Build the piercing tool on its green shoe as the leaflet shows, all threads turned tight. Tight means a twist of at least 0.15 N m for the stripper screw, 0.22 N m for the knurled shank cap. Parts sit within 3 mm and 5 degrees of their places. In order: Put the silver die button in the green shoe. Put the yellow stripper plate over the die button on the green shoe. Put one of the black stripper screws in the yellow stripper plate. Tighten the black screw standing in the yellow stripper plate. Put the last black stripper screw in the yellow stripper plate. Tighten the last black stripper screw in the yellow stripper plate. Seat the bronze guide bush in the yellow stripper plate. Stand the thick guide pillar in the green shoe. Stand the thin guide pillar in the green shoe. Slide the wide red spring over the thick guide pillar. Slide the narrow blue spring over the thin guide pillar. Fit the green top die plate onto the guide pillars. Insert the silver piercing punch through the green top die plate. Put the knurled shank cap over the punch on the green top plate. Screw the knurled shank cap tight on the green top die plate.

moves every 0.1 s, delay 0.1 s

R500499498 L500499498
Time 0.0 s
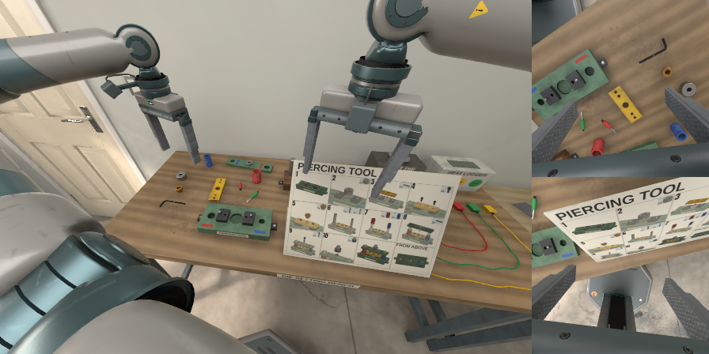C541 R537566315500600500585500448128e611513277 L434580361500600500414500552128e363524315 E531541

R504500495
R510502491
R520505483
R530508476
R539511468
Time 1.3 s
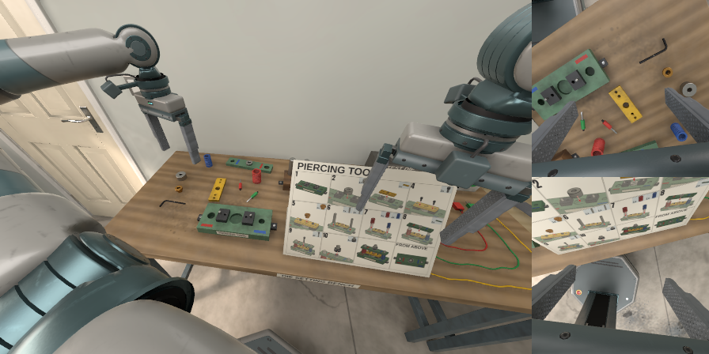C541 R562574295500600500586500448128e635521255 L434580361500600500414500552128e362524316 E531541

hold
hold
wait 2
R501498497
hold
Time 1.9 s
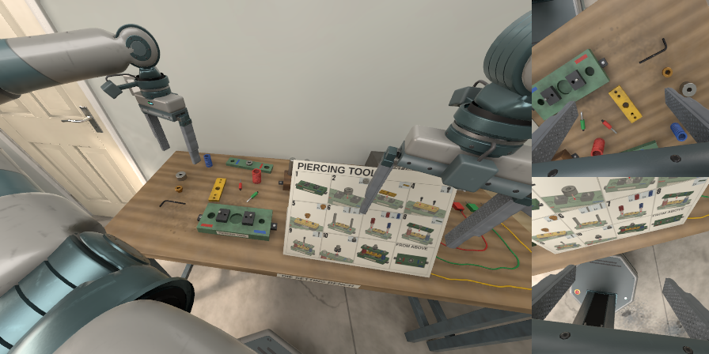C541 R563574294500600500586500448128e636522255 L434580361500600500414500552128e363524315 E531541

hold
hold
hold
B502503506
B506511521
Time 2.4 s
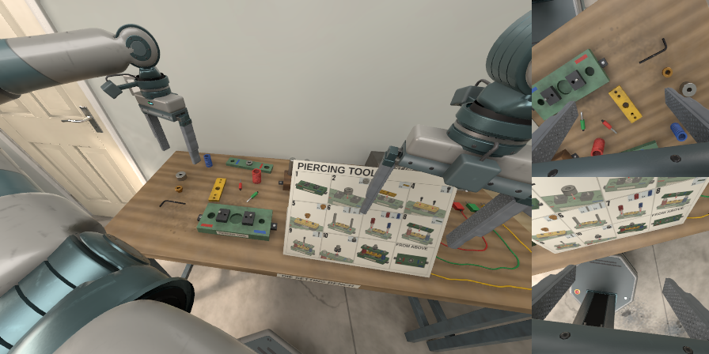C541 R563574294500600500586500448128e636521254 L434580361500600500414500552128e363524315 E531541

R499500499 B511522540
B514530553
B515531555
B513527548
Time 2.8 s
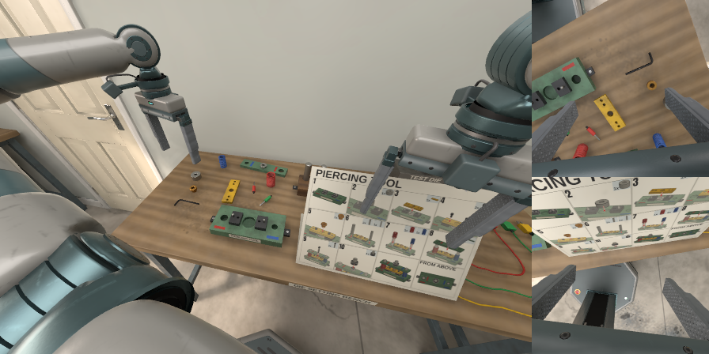C541 R563574295499600500586501448128e635522256 L433579361499600500414499552128e362524317 E531541

B508517532
hold
hold
hold
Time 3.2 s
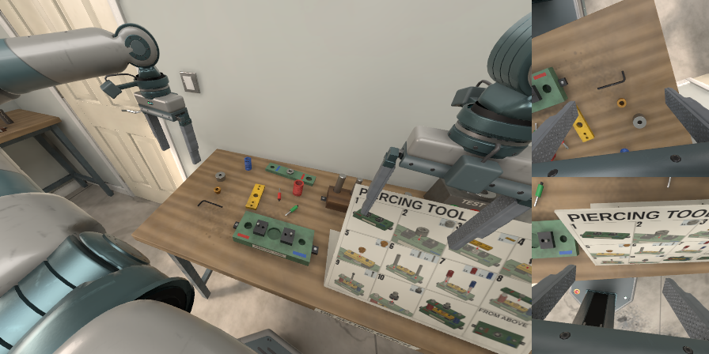C542 R564574293501600499586499448128e638521252 L435580360501600500414501552128e364524313 E531541

hold
hold
hold
hold
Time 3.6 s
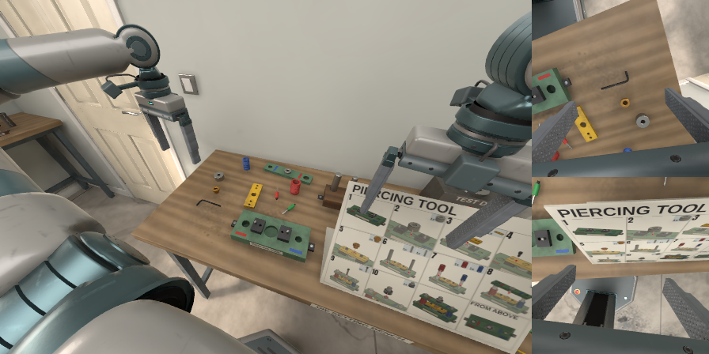C541 R563574294500600500586500448128e636522255 L434580361500600500414500552128e362524316 E531541

hold
hold
hold
hold
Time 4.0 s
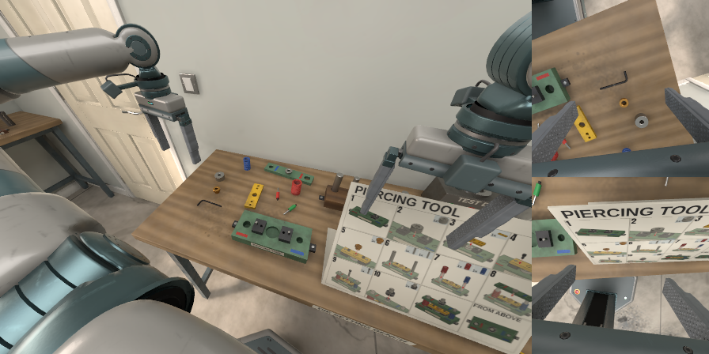C541 R563574294500600500586500448128e636521254 L434580361500600500414500552128e363524316 E531541

hold
hold
L502505504500501500460
L504513512500501500460
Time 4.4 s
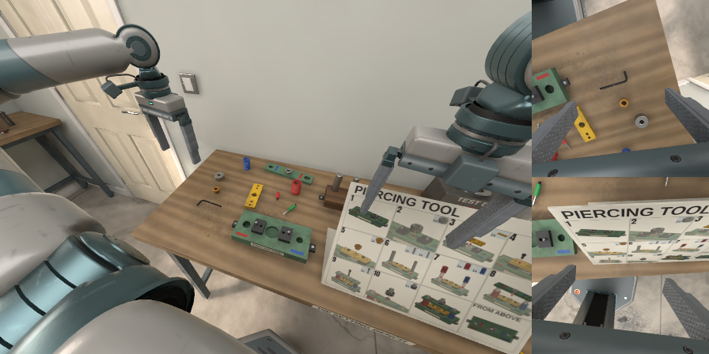C541 R563574294500600500586500448128e636521254 L434580361500600500414500552128e363524315 E531541

L507525523500502500460
L509534533500503500478
L510541540501504500500
L511544543501504500500
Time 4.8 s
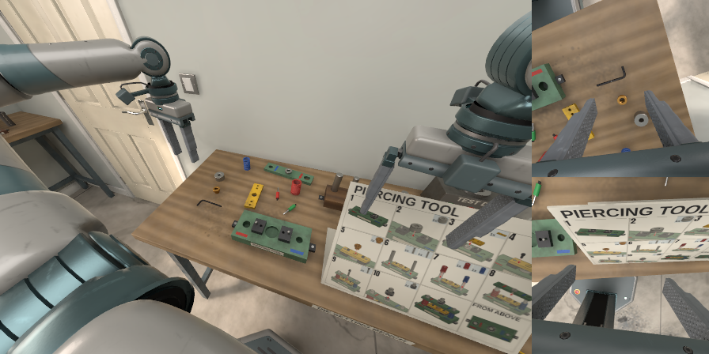C541 R563574294500600500586500448128e636521255 L436587367500600499415500553070e366523319 E531541

L512546544501504500500
L512546545501505500500
L512546546501505499500
L512546546501505499500
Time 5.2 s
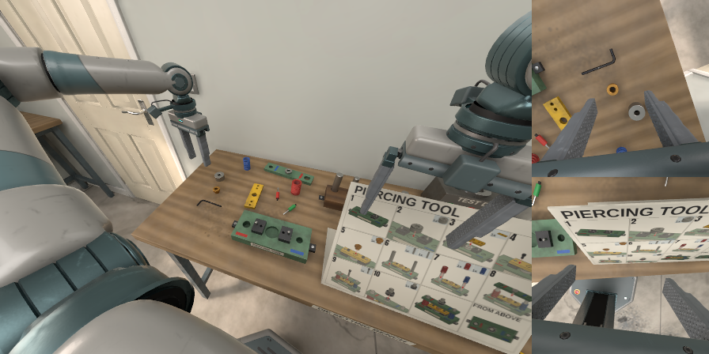C541 R563574294500600500586500448128e636521254 L439601381499600499418500557070e375519329 E531541

L512545544501504499500
L511542541502504499500
L509534533
L507525525502502500500
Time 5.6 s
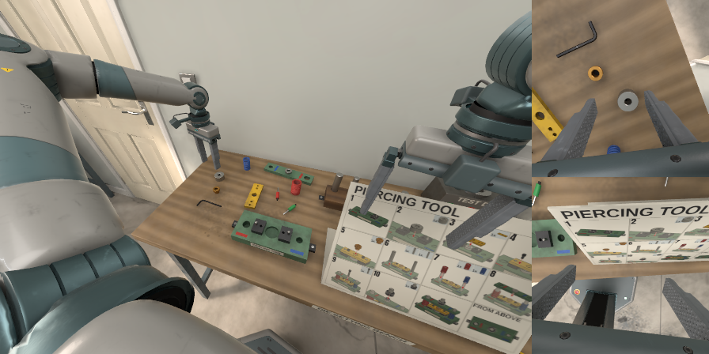C541 R563574294500600500586500448128e636521254 L443617396500600499421501562070e386520340 E531541

L504514514
L503505506501501500500
hold
hold
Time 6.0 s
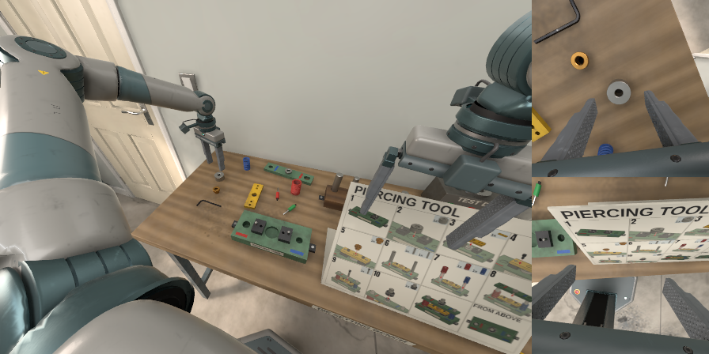C542 R563574294500600500586500448128e636521254 L445623403499600500422500563070e392521344 E531541

hold
hold
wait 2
L500497498
L500497497
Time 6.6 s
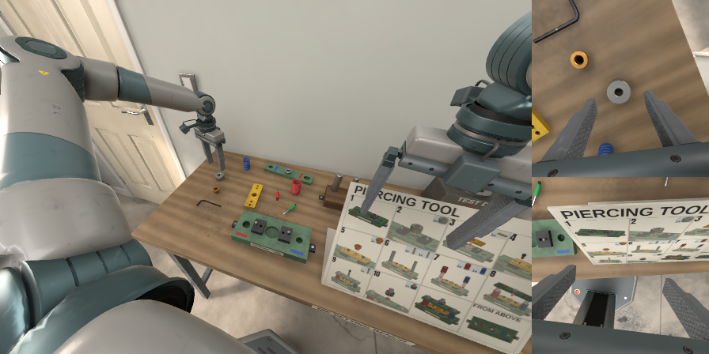C541 R563574294500600500586500448128e636521254 L445623403500600500423500563070e392522345 E531541

hold
hold
hold
L501507499
L502517498
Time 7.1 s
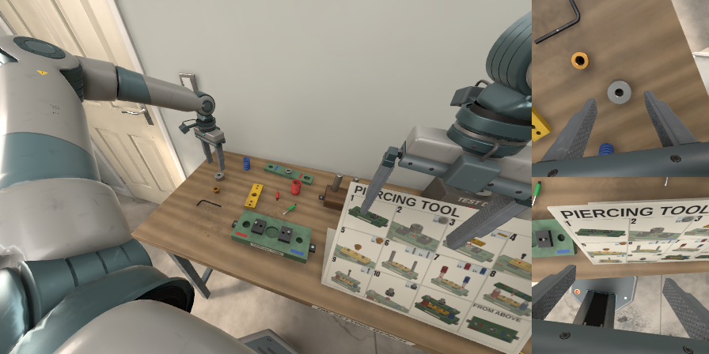C541 R563574294500600500586500448128e636521254 L445623402500600500423500563070e392521344 E531541

L502529498
L502535498
L501533499
L501526499
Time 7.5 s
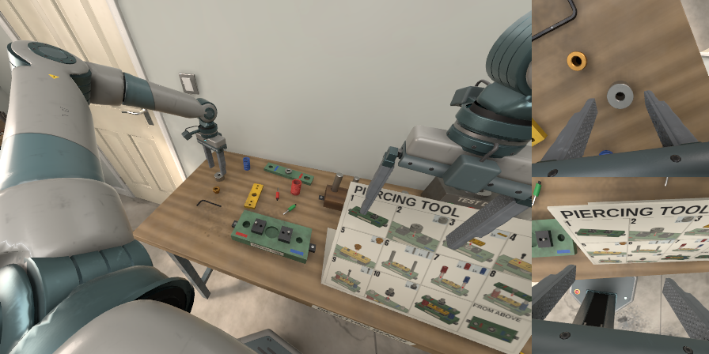C541 R563574294500600500586500448128e636521254 L446631402500600500423500563070e394524347 E531541

L500515499
hold
hold
hold
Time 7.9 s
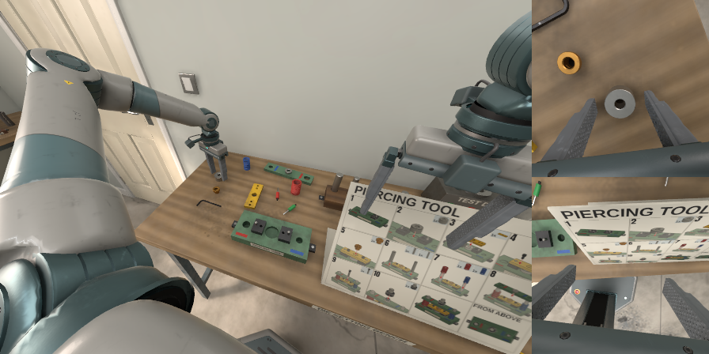C542 R563574294500600500586500448128e636521254 L446638402500600500423500563070e395527348 E531541

L501499498500500500460
L501499498500500500460
L501499499500500500460
L500498499500500500460
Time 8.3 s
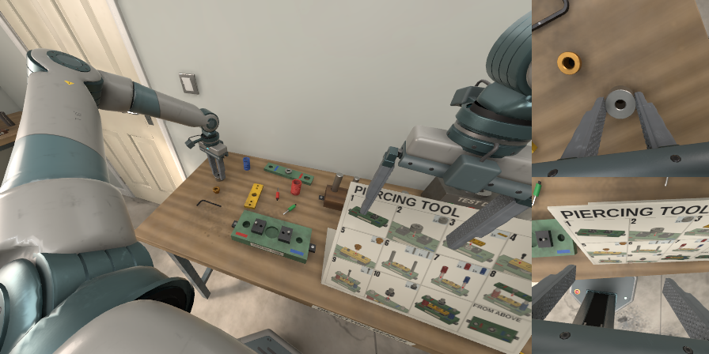C541 R563574294500600500586500448128e636521254 L446638402500600500423500563043e395527349 E531541

L500497499500500500490
L501487498500500500490
L504476494501502500490
L513464483501506500500
L523458469500512500500
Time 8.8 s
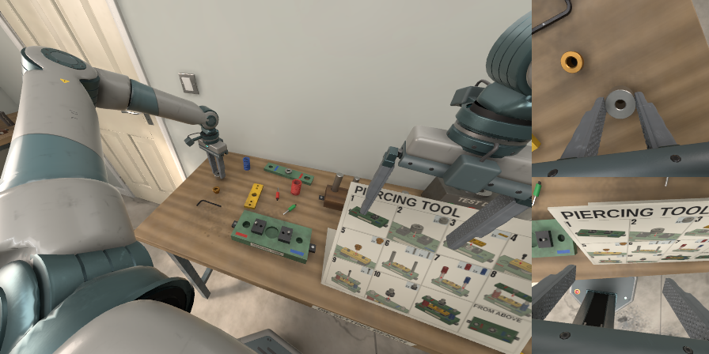C542 R563574294500600500586500448128e636521254 L446634401500600500423500564043e395526347 E531541

L533459457500516500500
L539464450500520500500
L542470446500521500500
L544475444499522500500
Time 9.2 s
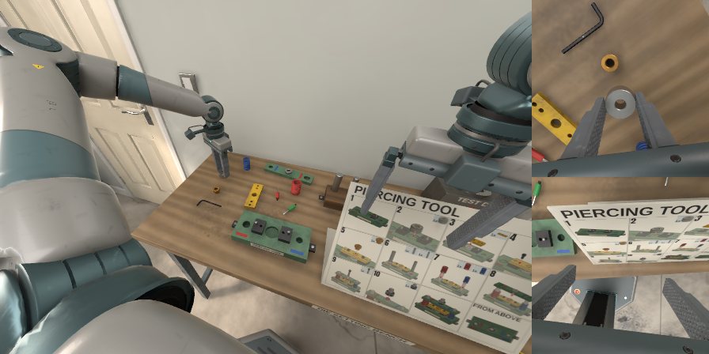C541 R563574294500600500586500448128e636521254 L456622389500600501436499577043e393519344 E531541

L545480442499522500500
L546484441499522500500
L546489440500522499500e528482507
L546492440500522499500e534483509
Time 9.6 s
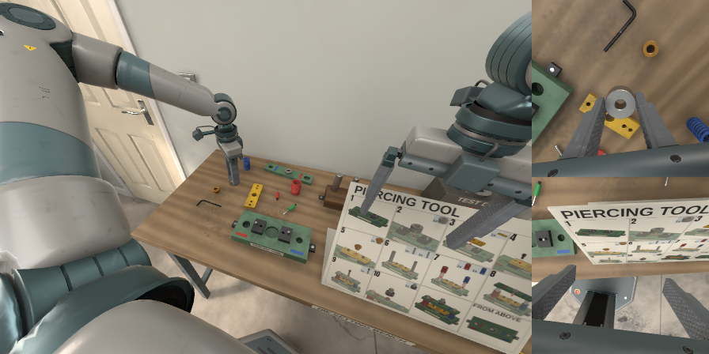C541 R563574294500600500586500448128e636521254 L470616371500600501456499590043e398511343 E531541

L547496439500522499500e541483511
L547498439499521500500e549482513
L547500439499521500500e555484514
L547501440499522500500e555495518
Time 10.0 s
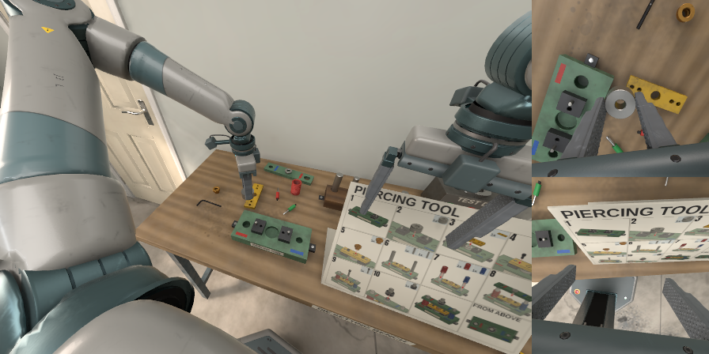C541 R563574294500600500586500448128e636521254 L485615351500600501479499598043e410505346 E531541

L546506441499523499500e558500518
L543511445499523499500e559510520
L534517456499520499500e550520521
L524520469499516499500e538524519
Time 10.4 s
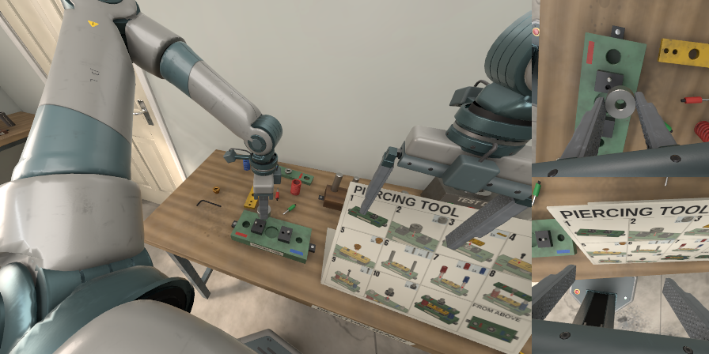C541 R562574294500600500586500448128e636521255 L499618333500600501504499600043e428503351 E531541

L513516482499510499500e522520514
hold
hold
L500500498500501500500
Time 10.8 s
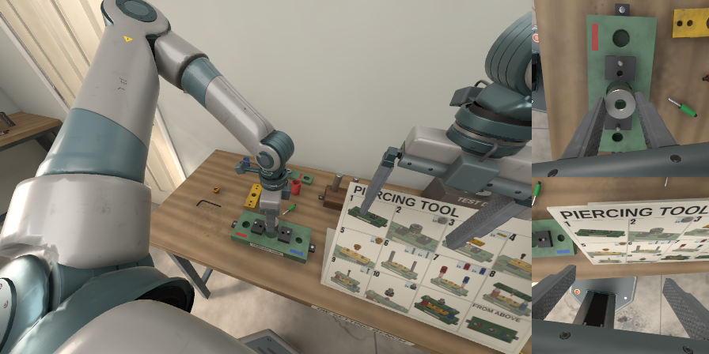C541 R562574294500600500586500448128e636521254 L503623327500600500516500599043e438508356 E531541

hold
hold
L500506499
L500514498
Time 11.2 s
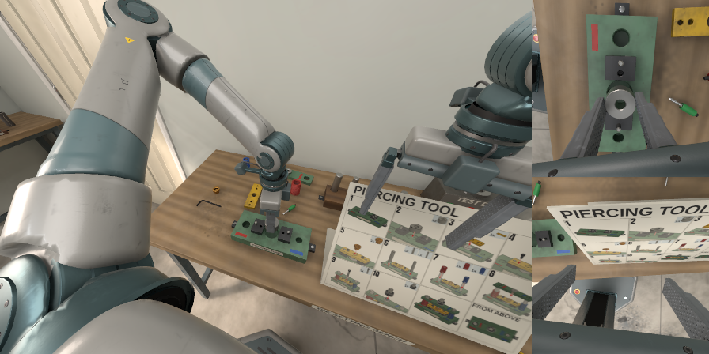C541 R562574294500600500586500448128e636521254 L503623327500600500516500599043e438509356 E531541

L500519498
L500519498
L500515499501500500500
L500512499
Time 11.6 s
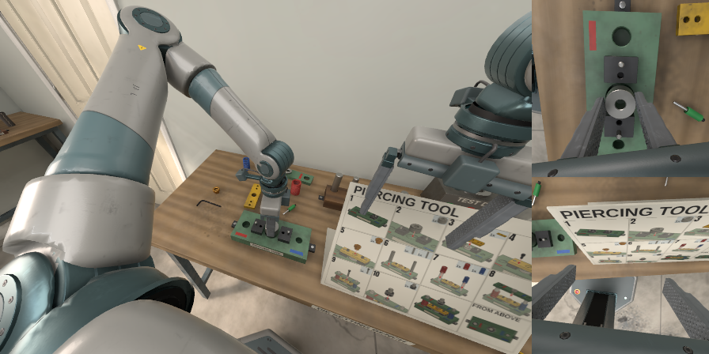C541 R562574294500600500586500448128e636521254 L503629327500600500516500599043e441512358 E531541

L500511498
L500510498
L500508499
hold
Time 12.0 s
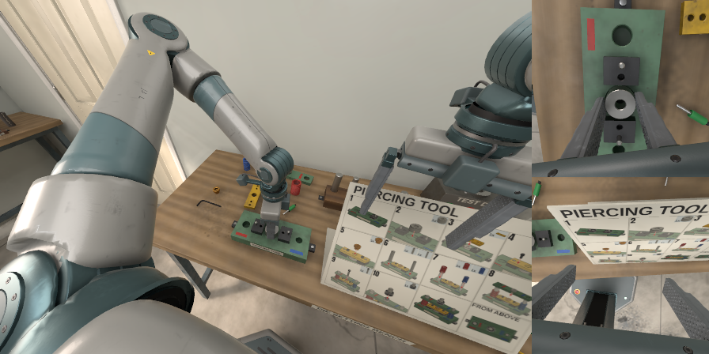C541 R562574294500600500586500448128e636521255 L504633327500600501516499599043e443514359 E531541

hold
hold
L500506500499500500513
hold
hold
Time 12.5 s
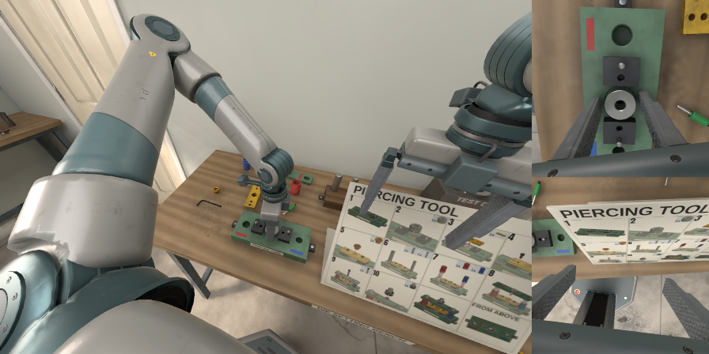C541 R563575294500600500586500448128e636522255 L504634327500600500516500599056e444515360 E531541

hold
L499495498
L499490498
L500487499
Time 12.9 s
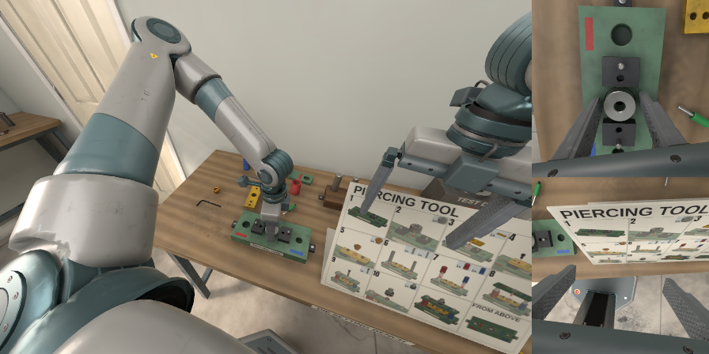C541 R562574294500600500586500448128e636521254 L503634327500600500516500599056e444515360 E531541

L500485499e495493496
L500488499e496495497
Le497498498
L500496499
